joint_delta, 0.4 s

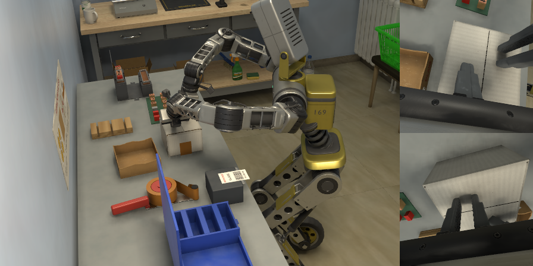R joints 113 11 -102 88 -77 77 53, 466 26 121, 20 8 -98, -37 93 0, 19. L joints 119 43 -121 98 -50 41 -31, 510 89 122, 24 -60 -76, -93 -37 -1, 0. Torso joints 281. Base. Camera 138 1737 1096, 14 -84 -52, -99 -12 -6

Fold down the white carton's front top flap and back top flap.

R526514520509525529497501 L513500524465522554488500
